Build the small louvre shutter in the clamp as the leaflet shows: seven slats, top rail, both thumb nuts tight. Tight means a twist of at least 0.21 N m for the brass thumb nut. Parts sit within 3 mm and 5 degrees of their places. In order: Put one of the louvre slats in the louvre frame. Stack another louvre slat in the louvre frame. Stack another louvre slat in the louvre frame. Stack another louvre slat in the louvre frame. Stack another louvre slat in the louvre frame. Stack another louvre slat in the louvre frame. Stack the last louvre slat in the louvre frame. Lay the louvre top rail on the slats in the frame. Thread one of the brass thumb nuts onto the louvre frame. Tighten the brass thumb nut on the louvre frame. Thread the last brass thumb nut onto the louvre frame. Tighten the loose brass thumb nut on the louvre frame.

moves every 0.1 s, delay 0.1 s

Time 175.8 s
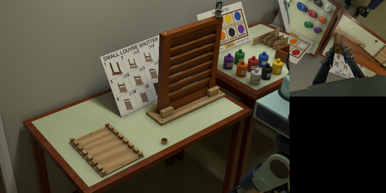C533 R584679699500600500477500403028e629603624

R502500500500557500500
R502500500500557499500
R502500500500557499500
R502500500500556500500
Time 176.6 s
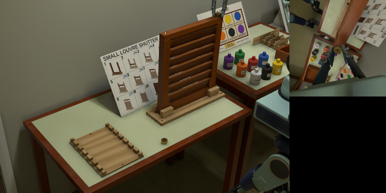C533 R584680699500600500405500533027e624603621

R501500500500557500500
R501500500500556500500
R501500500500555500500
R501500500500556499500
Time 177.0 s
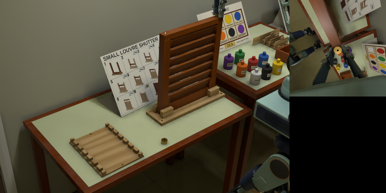C533 R584680699500600500462500592027e621604620

R501500500500556499500
R501500500500556500500
R501500500500554500500
R501500500500545500500
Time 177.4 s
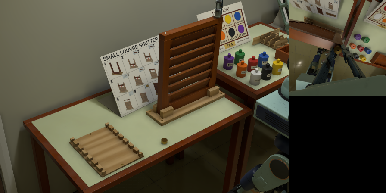C533 R584680699500600500542501591027e618604618

R501500500500533500500
R501500500500517500500
R501500500500506499500
hold
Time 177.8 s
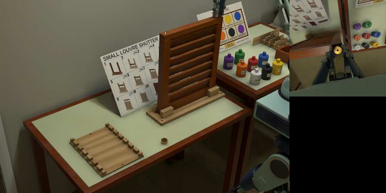C533 R584680699499600500574501567027e616605617

hold
R501500500500500500510
hold
hold
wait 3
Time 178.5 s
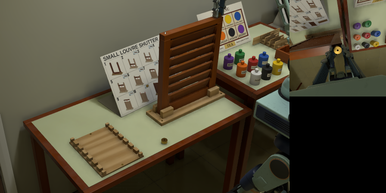C533 R584680699500600499575501566028e616605617

hold
hold
R500500500500498500500
R500500500500492500500
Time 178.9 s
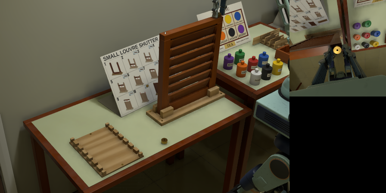C533 R584680699500600499574500567038e616605617

R500500500500484500500
R500500500500470500500
R500500500500457500500
R500500501500450500500
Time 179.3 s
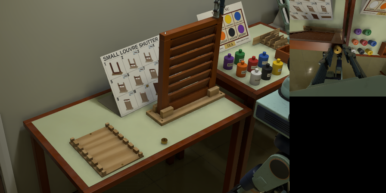C533 R584680699500600500548500588038e617604618

R500500500500447500500
R500499500500446500500
R500499500500446500500
R500500500500446500500
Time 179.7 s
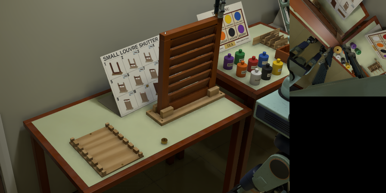C533 R584679699500600500471500596038e620604619

R500501500500445500500
R500500500500446500500
R500500500500447500500
R500500500500447500500
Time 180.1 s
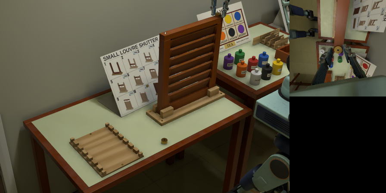C533 R584680699500600500410500544038e623603620

R500500500500446500500
R500500500500446500500
R500500500500447499500
R500500500500457499500
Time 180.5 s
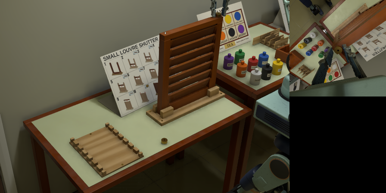C533 R584680699500600501406500466038e625603621

R500500500500470500474
R500500500500484500500
hold
hold
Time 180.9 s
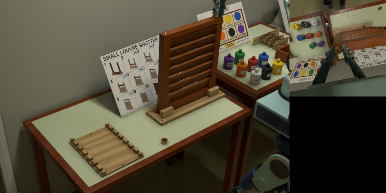C533 R584680698500600501426500433028e627603622

R501500501500501500500
R501500501500508500500
R501500501500517500500
R501500501500531500500
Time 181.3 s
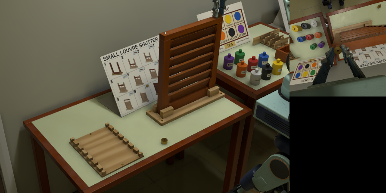C533 R584680698500600500420500439027e627603622

R501500501500544500500
R501500501500551500500
R501500501500554500500
R501500501500556500500
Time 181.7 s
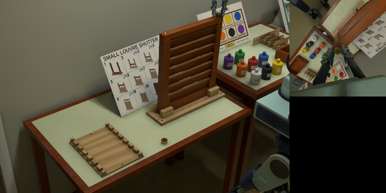C533 R584680698500600500400500500027e625603621

R502500501500556500500
R502500501500556500500
R502500501500555500500
R502500501500550500500
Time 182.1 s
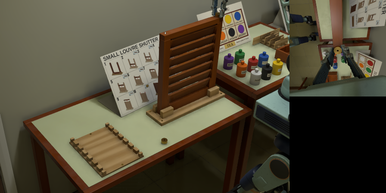C533 R584680699500600499431501573027e622604621

R502500501501542499500
R502500500501532499500
R502500500500523499500
R502500500500518500500
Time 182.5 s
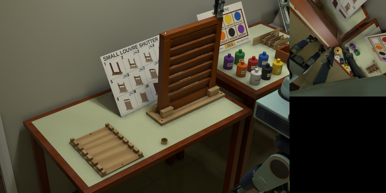C533 R583680699500600500479500598027e620604619

R502500500500517500500
R502500500500516500500
R502500500500517500500
R501500500500517499500
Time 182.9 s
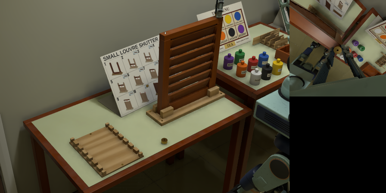C533 R584680699500600500503500600027e619604619

R500500500500516499500
R499500500500516500500
R500500501500516500500
R499500501500517500500
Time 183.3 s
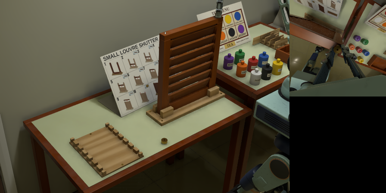C533 R584680698500600499527501596027e618604619

R499500501500516500500
R499500501500512501500
R500500500500498500500
hold
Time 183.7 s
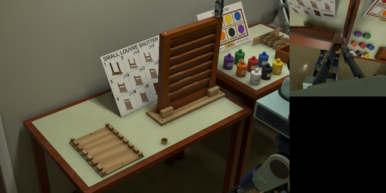C533 R584680698500600499544501590027e617605619

hold
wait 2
R500500500500499500513
hold
hold
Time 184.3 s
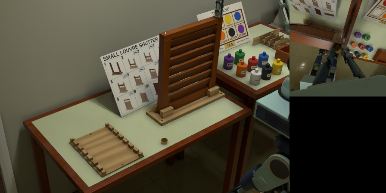C533 R584680698500600499539501592028e618604619

hold
hold
R500495500
R500490499
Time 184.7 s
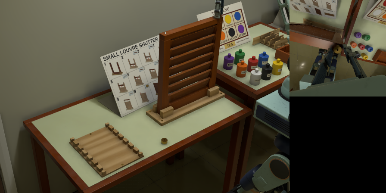C533 R584680698500600499539501592040e618604619

R497482492500497501500
R492478483500492502500
R485479468500486504500
R480487456499481505500
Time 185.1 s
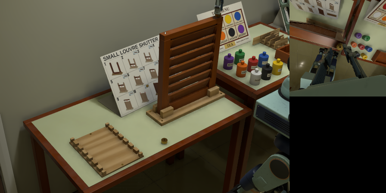C533 R582673695499600499533501594040e620603616

R476496448499479505500
R474506448499479505500
R472516448498480506500
R473524451497482506500
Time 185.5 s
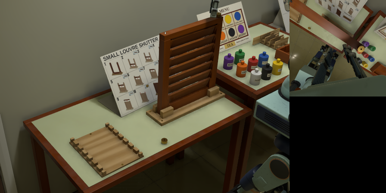C533 R573671674492600497504503600040e628597604

R474531455497484506500
R475537457497485506500
R476541461498486506500
R476544463497487506500
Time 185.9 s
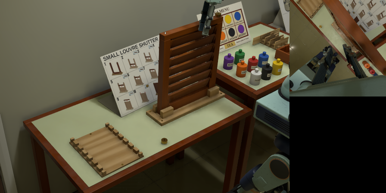C533 R561684654485598491479506598040e631596599

R477547465497488506500
R478548469498490507500
R479549471498490507500
R479550472497490506500
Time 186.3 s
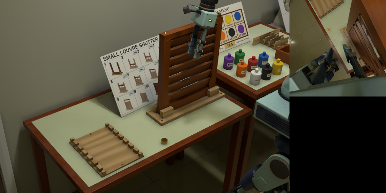C533 R550704639478596484460506592040e626597600

R479551473497491506500
R480553474497492506500
R480553475497492507500
R480554475497491507500
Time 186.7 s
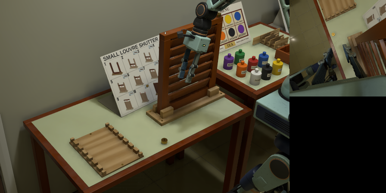C533 R541726627473593477447506585040e614602606

R480554477498491507500
R481555476497491507500
R481553477497491507500
R481552478497490507500
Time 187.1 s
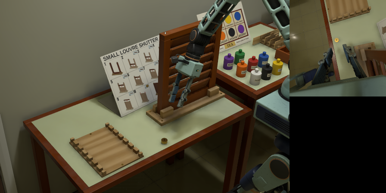C533 R533750616468590469435504576040e600614619

R482545481497491506500
R485536485498493506500
R490526490499495504500
R494515495499497503500
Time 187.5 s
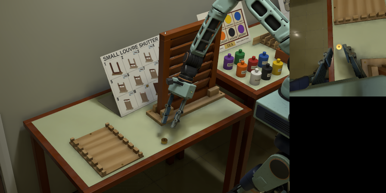C533 R525769607466585461425501567040e590632633

R496506498
R499502500
hold
hold
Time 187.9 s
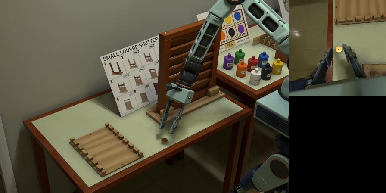C533 R524773606465584459424499564040e589637637

R499505500
R498510498500501500497
R496517497
R496520497500500500497
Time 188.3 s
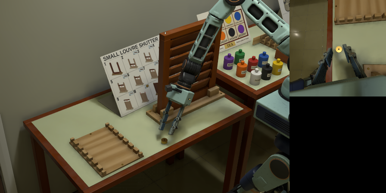C533 R523776605465584459424499565040e588639638

R497519498500500500500
R498515498
R499512498
R499510498
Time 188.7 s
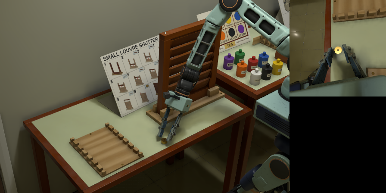C533 R522783604465584459424500565037e586646641

R499506499
R500504500
hold
hold
